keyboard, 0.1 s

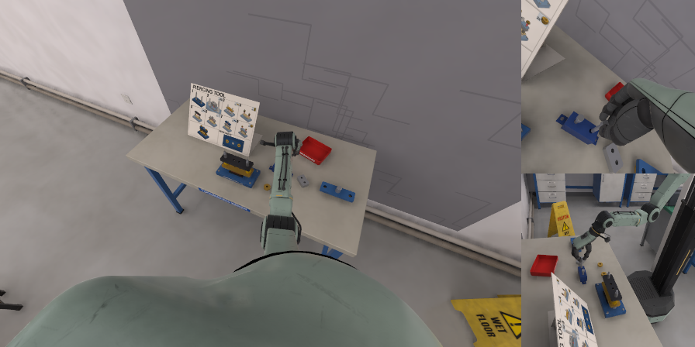R 130 790 664, 1 100 -3, 43 2 90, 7, tips 19 42 149, 31 67 150, 8 68 150, -13 52 68. Base. Camera 1713, 0 81 59, 100 0 0

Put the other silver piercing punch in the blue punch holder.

> d1 f1 x7
